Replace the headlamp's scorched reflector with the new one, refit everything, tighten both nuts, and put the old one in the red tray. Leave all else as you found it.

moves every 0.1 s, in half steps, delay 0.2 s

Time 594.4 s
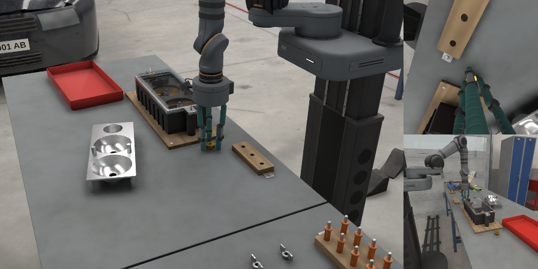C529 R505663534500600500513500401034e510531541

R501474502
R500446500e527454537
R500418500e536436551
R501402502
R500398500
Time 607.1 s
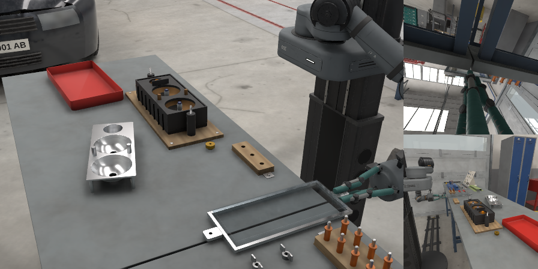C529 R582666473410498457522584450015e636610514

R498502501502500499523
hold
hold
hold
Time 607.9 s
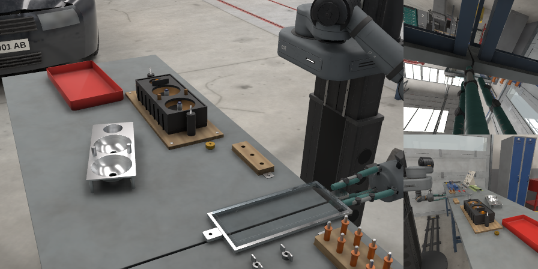C529 R582666473410499457522584451038e636610514

R523502511
R546500521
R557496526
R550486524
R530460512
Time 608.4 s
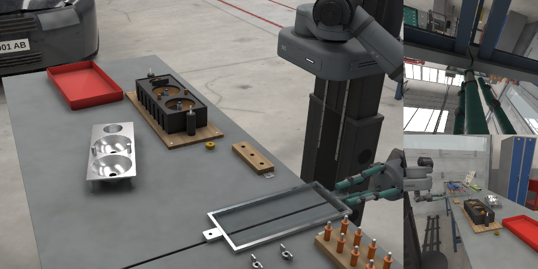C529 R589666476410499457522584451038e642611518

R510428505
R501398502
R497382503498500501490e502384495
R491384510497506499500e488386496
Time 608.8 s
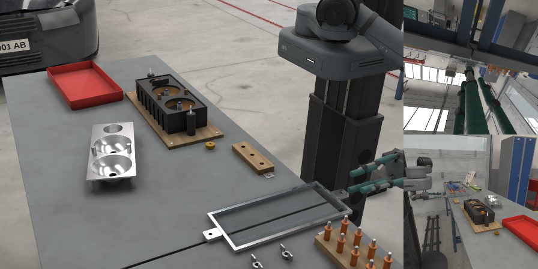C529 R594658478410499457523584451038e646602518

R480398520495514498500
R460430541490528491500
R439464561488542485500
R425486573487552481500
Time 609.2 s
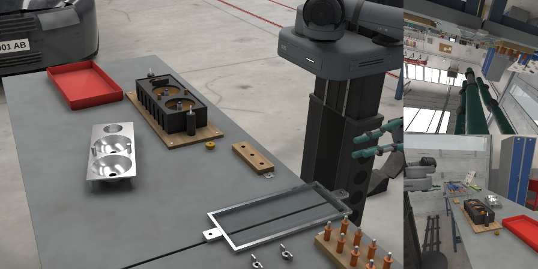C529 R591632482407502463523582448028e643573517

R422498578486556480500
R423502580483556478500e413458473
R425502579483556478500
R425502579483556478500
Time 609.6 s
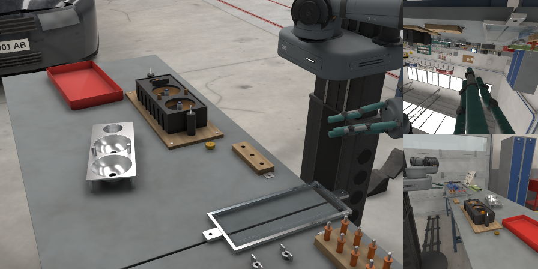C529 R576629497401515498512574434028e628562511

R426502577480554482500
R430502575479554484500
R432500574477556485500
R431500573475556486500
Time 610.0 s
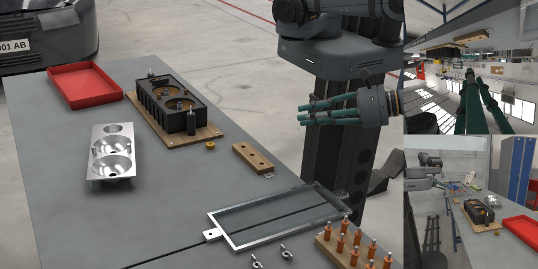C529 R560630514411531533493563422028e606552508

R432502570474554488500
R434502569475554490500e375456536
R436500569476554492500e373458543
R434500569476554494500e376456550
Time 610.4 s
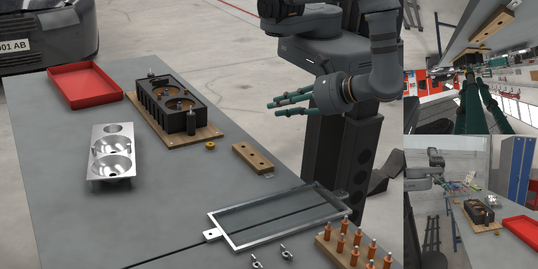C529 R545630530433548557466550420028e578541513

R435500567475552496500e384458560
R436500564474552499500
R436500564474554499500
R436500564475554501500
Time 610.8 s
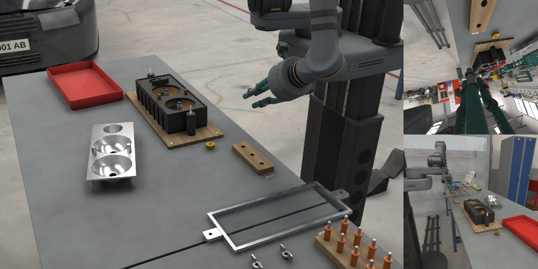C529 R531630545461562568438537431028e553532525

R435500560474552505500
R439500559475552507500
R439500559475552507500
R437500560476552509500
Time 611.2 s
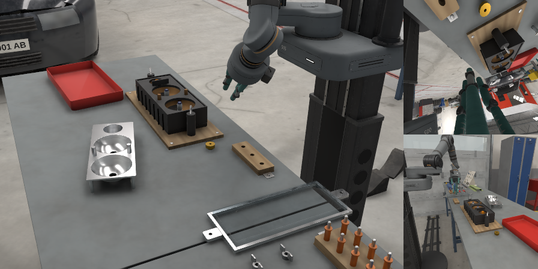C529 R517631559488575565414524456028e532524544

R437500560476554511500
R436500558478554510500
R438500557479552512500
R436500558480552514500
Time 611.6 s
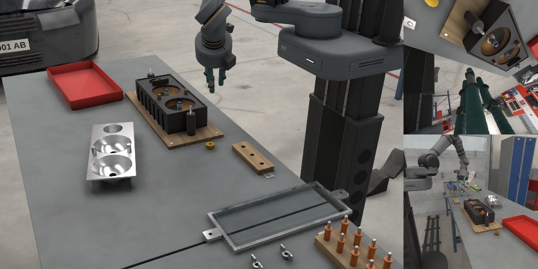C529 R504631572507586551401513491028e519520566

R436498558480552516500e477498592
R435500556480552516500e482502590
R437500555481554518500
R437500555484554519500
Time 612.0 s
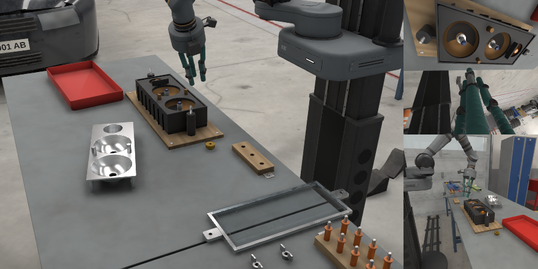C529 R490631585514593532405505529028e513519586

R435498556484552519500
R436498558484554519500
R436500558484554519500
R437504555485552518500
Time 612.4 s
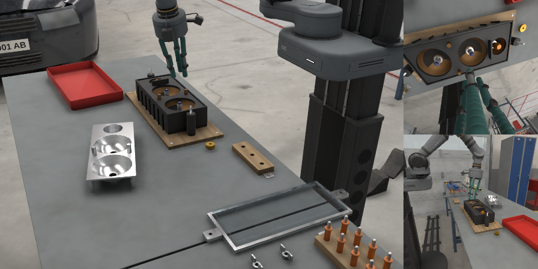C529 R478631595512598516421500561028e511519598

R442508549487546518500
R461522532492532512500
R480532516496516506500
R493524505
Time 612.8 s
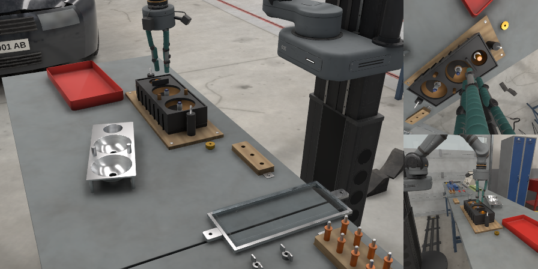C529 R464632608502600501453500588028e508522613

R498508501499500503500
R502500499
R502498499501500502500
hold
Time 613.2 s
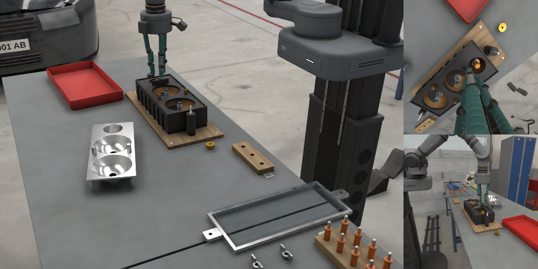C529 R462636609500600500457500590028e507524613

hold
hold
hold
hold
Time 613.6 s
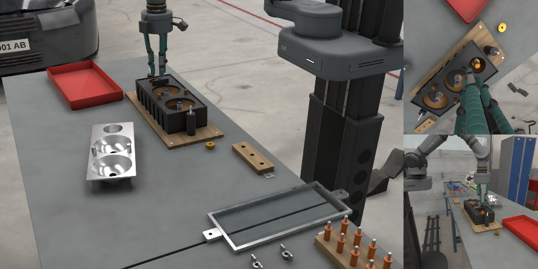C529 R462636609500600500457500590028e507524613

R502518499
R504534499
R504538500
R501532502
R500520500
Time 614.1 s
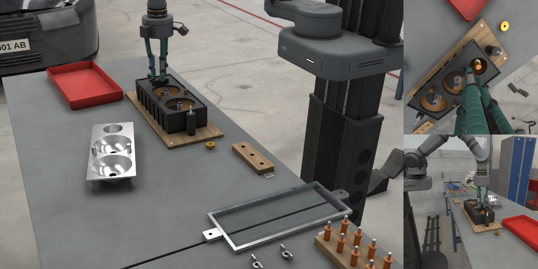C529 R463641609500600500457500590028e506525613

hold
hold
R500498500500500500472
hold
hold
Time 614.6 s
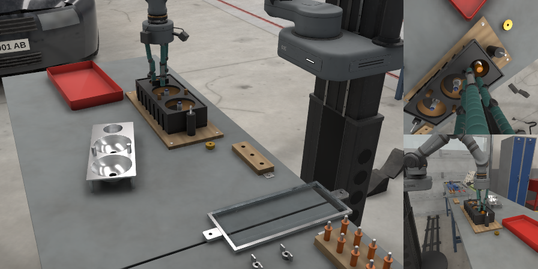C529 R463644609500600500457500590028e504528613

hold
hold
hold
hold
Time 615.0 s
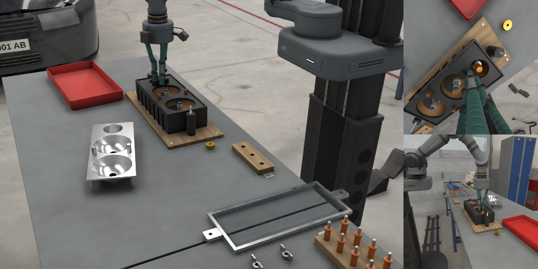C529 R463644609500600500457500590013e504528613

hold
hold
hold
R500484500
